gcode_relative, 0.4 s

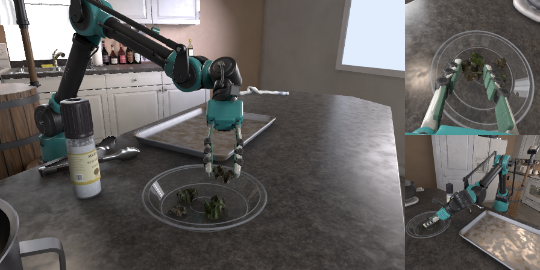R 978 -334 76, 21 -74 -64, -96 -27 0, 44. Camera 1133 -867 338, -34 88 -33, 93 35 0

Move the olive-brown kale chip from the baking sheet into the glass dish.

G91 G1 X-0.2 Y-0.3 Z-27.8 A0.0 B0.0 C0.0 S43.8
